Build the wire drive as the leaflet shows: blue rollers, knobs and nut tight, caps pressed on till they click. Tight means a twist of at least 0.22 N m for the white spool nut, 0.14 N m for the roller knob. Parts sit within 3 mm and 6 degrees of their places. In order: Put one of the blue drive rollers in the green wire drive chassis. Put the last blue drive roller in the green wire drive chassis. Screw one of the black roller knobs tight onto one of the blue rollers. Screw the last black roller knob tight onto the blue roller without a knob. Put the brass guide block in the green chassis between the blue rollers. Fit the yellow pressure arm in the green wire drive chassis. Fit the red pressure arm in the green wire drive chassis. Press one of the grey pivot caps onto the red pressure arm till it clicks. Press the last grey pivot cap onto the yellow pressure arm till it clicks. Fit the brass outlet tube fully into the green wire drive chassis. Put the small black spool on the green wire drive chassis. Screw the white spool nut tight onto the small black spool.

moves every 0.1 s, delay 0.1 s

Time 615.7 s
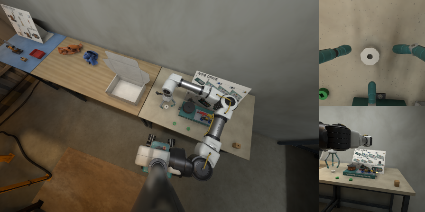C569 R515722339500600500574500567081t500453700i541524700m459524699e598648307

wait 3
R499499500
hold
hold
R499501499500495500500t500502500i497498500m503498500
R499504499500488500500t500507499i491495499m509494499
R500508498500479500500t500504500i496498500m504498500
R501511497500472500500t500504500i496498500m504498500
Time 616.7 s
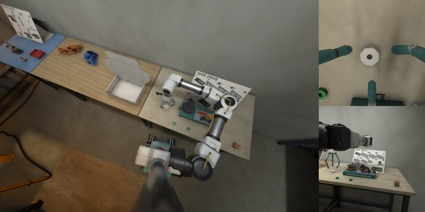C569 R515723339500600500571500570073t500456699i537521699m463521699e598649308

R502514496500468500500t500509499i490494499m510494499
R502517496500467500500t500504500i497498500m502498500
R501520497500473500500t500504500i495497500m504497500
R500521498500481500500t500498501i503502501m496502501
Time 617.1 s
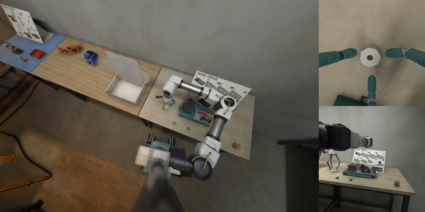C569 R515727338500600500547500589055t500465699i528517699m472516699e598651307

R500518498
R499513499501495500500t500502500i498499500m502499500
R499508499t500505500i496497500
Rt500505500i496497500m504498500
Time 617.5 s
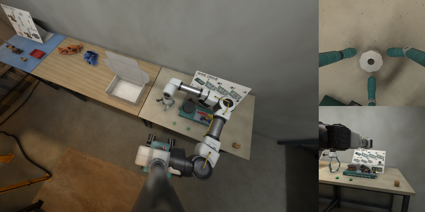C569 R516733338500600500531500595058t500464700i530518700m469518700e599655307

Rt500505500i496497500m504498500
Rt500505500i495498500m504498500
Rt500505500i495498500m504498500
Rt500505500i496498500m504498500
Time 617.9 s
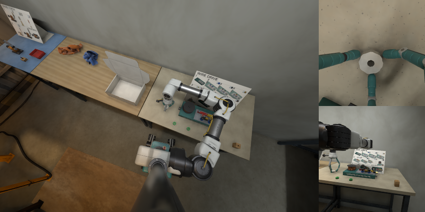C569 R516734338500600500531500595044t500471700i524514700m475514699e599655307

Rt500505500i496497500m504498500
Rt500503499i496498499m503498499
Rt500509497i488493496m511493496
Rt500515495i481489493m518489494
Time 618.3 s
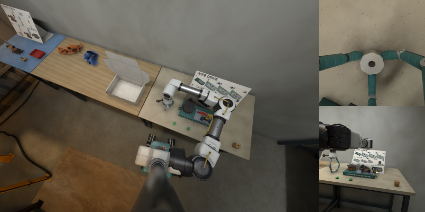C569 R516734338500600500531500595039t500475700i521513700m477514700e599655307

Rt500517495i479487492m521488493
hold
Rt500515496m521487493
hold
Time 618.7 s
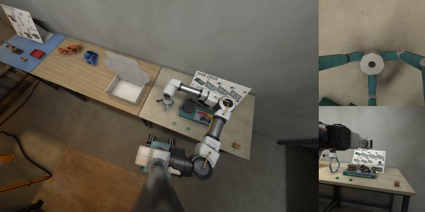C569 R516734338500600500531500595036t500476699i520512699m478513699e599655307

R499497499
R499491499
R499484499
R499473499
R499464499
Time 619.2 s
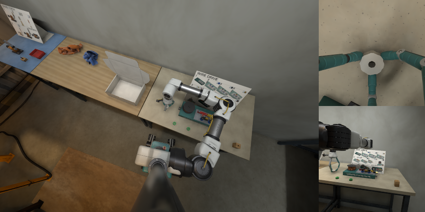C569 R516733338500600501531500595036t500476699i520512699m478513699e599654307

R499453499
R501445499499499499500e503471497
R511441497500496500500e509468491
R524444496500491499500e519471484
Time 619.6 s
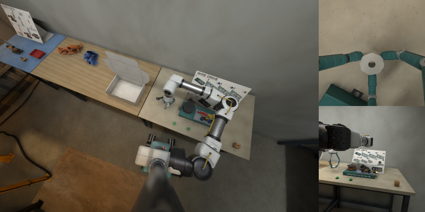C569 R516720338500600501531500595036t500476699i520512699m478513699e599648306

R541458493500485500500i479489493m520486493
R554474491499481500500
R563488489499478500500
R566494489500476500500
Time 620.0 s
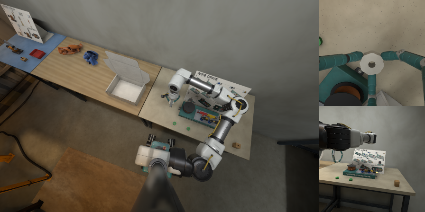C569 R527706336500600501518499598036t500476699i520513699m478513699e608641300

R567498489500476499500
R565499489500477499500
R558499490500479499500
R551500491499481499500
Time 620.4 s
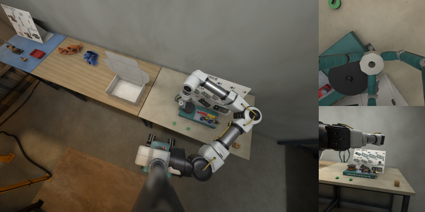C569 R547705333499600501494499600036t500476699i520513699m478513699e621644286

R540501493500485499500e522504468
R531502495500488499500e517503474
R519502497e511500482
R510502498500496499500e507501489
